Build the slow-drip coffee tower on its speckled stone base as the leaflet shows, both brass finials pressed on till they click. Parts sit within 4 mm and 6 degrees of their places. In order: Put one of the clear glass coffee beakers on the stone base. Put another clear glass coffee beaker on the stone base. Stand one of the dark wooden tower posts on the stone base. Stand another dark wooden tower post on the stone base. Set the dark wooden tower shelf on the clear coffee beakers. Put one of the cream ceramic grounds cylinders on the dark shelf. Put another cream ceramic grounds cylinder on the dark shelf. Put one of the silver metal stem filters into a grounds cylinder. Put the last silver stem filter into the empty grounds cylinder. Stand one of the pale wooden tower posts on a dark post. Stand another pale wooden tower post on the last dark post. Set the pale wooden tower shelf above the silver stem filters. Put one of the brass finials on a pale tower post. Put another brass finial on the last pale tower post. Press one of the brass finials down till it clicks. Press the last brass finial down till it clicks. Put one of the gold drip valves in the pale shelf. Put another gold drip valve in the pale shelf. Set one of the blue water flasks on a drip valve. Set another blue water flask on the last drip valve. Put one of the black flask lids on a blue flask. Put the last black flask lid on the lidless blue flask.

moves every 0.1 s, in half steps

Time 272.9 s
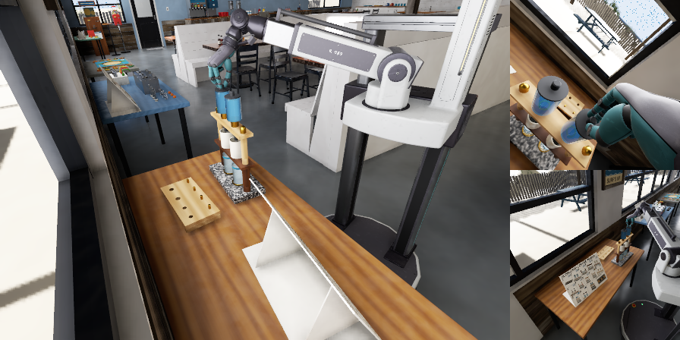C532 R464568511500600500420500440008t515536622i523560622m506559623r492528564l483531556e508524523

hold
hold
Rt500506498i500498499m500497498r500500499
R498502499t500501500i500501500m500499500r500500501l500500501
Rt500499500m500501500r499500500l499500500
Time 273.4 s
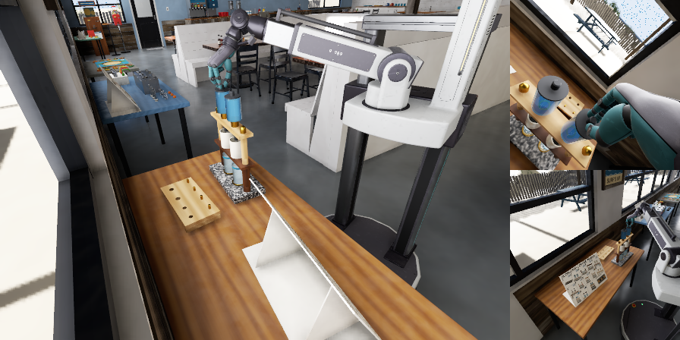C532 R464568511499600501420500440009t515536622i524561622m506559623r492528565l483531557e508524523

R499500497r500500499l500500499
Rt500499500i500501500m500501500r500500499l501500500
Rt500499500m500501500l501500500
Rt500495500i500506501m500505500r500500501l501500501
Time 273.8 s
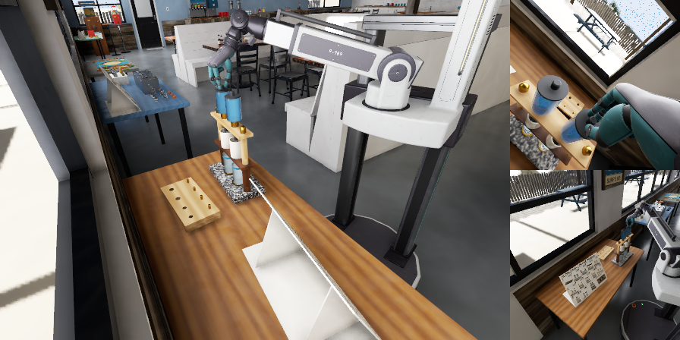C532 R464568511499600501420500440012t515534622i524562623m506561623r492528564l483531556e508524523

Rt500490499i500509500m500510499r500501505l500499505
Rt500490500i500509500m500510500r500501505l500500509
Rt500494500i500505500m500506500r500501504l499501510
Rr499502507
